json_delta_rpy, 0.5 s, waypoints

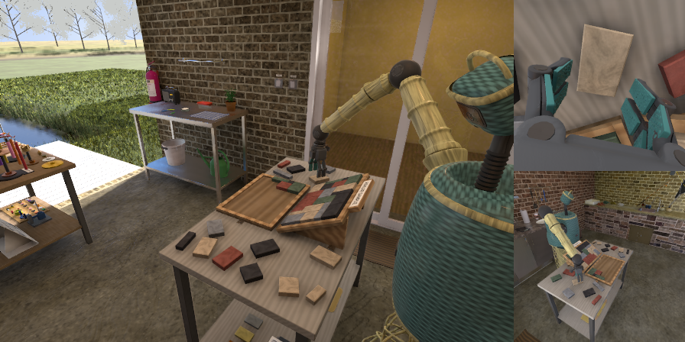R 689 -581 61, 1 1 -100, -79 61 0, 79. Base. Camera 192 806 756, 49 -76 -43, -84 -54 -1

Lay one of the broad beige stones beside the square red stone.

{"arm": {"position": {"x": -9.6, "y": -16.0, "z": -7.1}, "rotation": {"roll": -0.1, "pitch": 0.0, "yaw": 6.0}}}
